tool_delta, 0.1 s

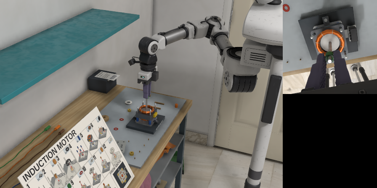R 41 755 1465, 0 100 -1, 39 1 92, 14. Base. Camera 1733, 1 46 89, 100 -2 0

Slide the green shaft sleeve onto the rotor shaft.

R501500533500500500496 B500500500
